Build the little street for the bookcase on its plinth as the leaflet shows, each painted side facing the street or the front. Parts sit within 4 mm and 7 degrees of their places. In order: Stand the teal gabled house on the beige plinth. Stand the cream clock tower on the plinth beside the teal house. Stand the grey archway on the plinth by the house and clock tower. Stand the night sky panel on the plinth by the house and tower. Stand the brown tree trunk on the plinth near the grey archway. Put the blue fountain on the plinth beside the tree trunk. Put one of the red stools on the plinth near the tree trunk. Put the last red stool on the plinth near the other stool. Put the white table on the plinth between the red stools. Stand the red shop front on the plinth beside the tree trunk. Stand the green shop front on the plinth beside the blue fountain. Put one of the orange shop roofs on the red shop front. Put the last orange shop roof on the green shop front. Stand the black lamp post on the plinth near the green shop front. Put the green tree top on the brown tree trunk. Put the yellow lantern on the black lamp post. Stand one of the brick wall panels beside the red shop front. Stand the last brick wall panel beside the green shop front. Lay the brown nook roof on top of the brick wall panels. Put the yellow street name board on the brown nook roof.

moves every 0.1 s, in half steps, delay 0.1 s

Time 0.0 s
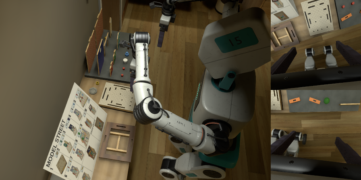C555 R553743512500600500531500595128e628673520 L516741434500600500530500595128e522689360

hold
R500494500 L500494500
R500480500e500482500 L500480500e500482500
R500464500e500464500 L500464500e500464500
R500452500e500454500 L500454500e500454500
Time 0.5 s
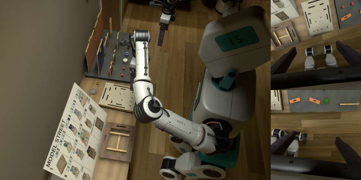C555 R553740512500600500531500595128e628672520 L516737434500600500530500595128e522688360

R500450500e501454498 L500450500e502454501
R500452500e501456498 L500452500e502456501
R500462500e500460500 L500462500e500460500
R500478500e498468503 L500478500e497470498
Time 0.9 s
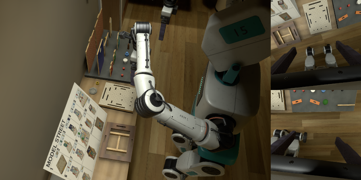C555 R553729512500600500531500595128e628662520 L516727434500600500530500595128e523678361

hold
R500502500
hold
hold
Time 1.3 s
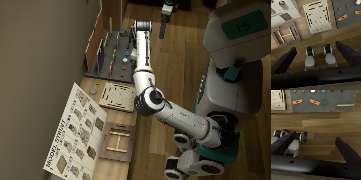C555 R553728512500600500531500595128e628658520 L516726433500600500530500595128e522674360

hold
hold
R498500496497502500500
R497502490493506503500
R496502485489512505500
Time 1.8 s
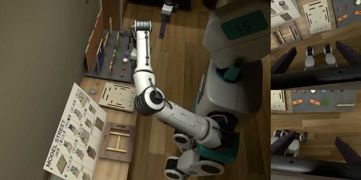C555 R553728512500600499531501595128e628658520 L516725434500600500530500595128e522674360

R494502478485518507500e515504503
R491504469481522509500e516506504
R488502462476526510500e520510507
R484498457470530511500e522516511
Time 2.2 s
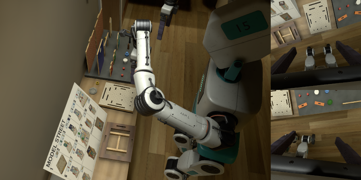C555 R551728507494599489543513590128e630660521 L516725434500600500530500595128e522674360

R481494452463536510500e523518512
R477488446459542510500e526520512
R474478444453546508500e528524513
R469468443445550505500e528530515
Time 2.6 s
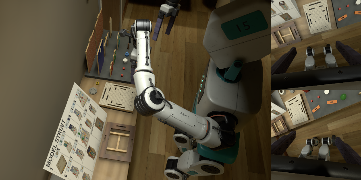C555 R547727496480592467562538568128e635663524 L516725434500600500530500595128e522674360

R465458443439554503500e528534515
R460448446432556498500e530536517
R457436454426558493500e527540517
R455428463418558488500e527544517
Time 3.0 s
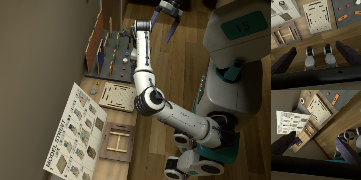C555 R539718484459570442579559516128e642670527 L516725434500600500530500595128e522674360

R456422476410556482500e524550518
R454416492403554477500e522554518
R454416506395552471500e520556517
R455424522390548465500e516560516
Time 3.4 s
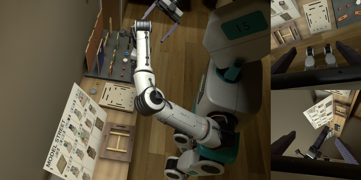C555 R529701479437532429577534446128e647680530 L516725434500600500530500595128e522674360

R457438533382542459500
R457456543376536453500
R458478548373528448500
R458502544371522444500
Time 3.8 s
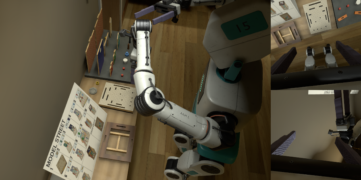C555 R520688486418496442552452430128e649692533 L516725434500600500530500595128e522674360

R461530534367516438500
R462556519367512431500
R463580500369508425500e467572511
R466592485383508426500e458564507
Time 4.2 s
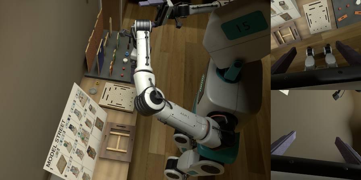C555 R511694493407489465508401508128e647706536 L516725434500600500530500595128e522674360

R471584482415508436500e456542506
R475570490444510447500e458522504
R483556490464508454500e462508505
R489552485473506458500e459504502
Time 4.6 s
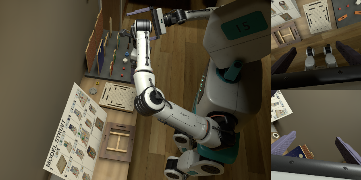C555 R505711490405513471470435570128e638716537 L516725434500600500530500595128e522674360

R495552476479504458500e454504502
R502550467482502457500e456494503
R510548463484500457500e453486500
R518544461490498456500e453482500
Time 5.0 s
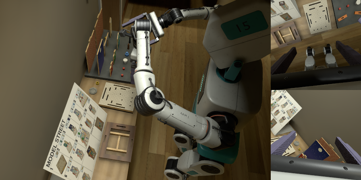C555 R503723485412537469456461581128e628716538 L516725434500600500530500595128e522674360

R527542463493498455500e454476499
R535538466496498458500e458472497
R541534470500498458500e461466496
R545530476505500459500e464462496 Le498498499
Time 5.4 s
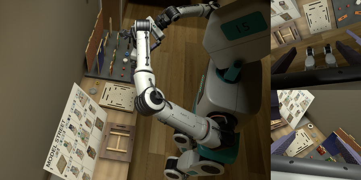C555 R509732476429561465446483582128e619711537 L516725434500600500530500595128e522674360

R547524482506500460500e466460493
R551520490508500461500e469462492
R554516497511502464500e474458491
R555512503515504466500e477458491
